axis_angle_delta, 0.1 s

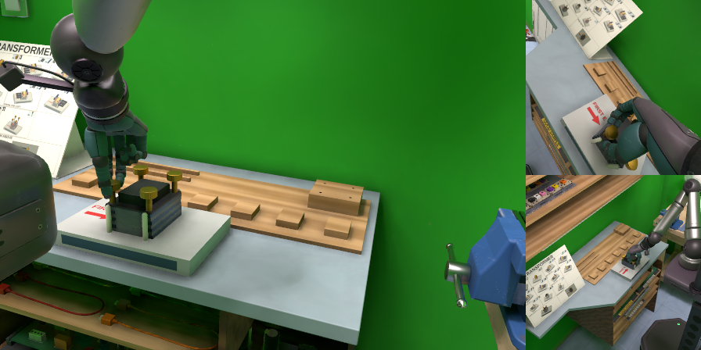R 404 65 108, 0 -2 -100, 91 42 -1, 31, tips 14 24 124, 24 69 126, 6 70 126, -10 40 66, -21 39 59. Base. Camera -103 -341 361, 89 29 -34, 33 -94 6

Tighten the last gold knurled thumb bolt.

position: 0.2 -0.2 0.1; rotation: 0.02 0.00 1.00 34.1; gripper: 3.1; thumb: 0.0 0.0 0.0; index: 0.0 0.0 0.0; middle: 0.0 0.0 0.0; ring: 0.0 0.0 -0.1; little: 0.0 0.0 -0.1
base: 0.0 0.0 0.0
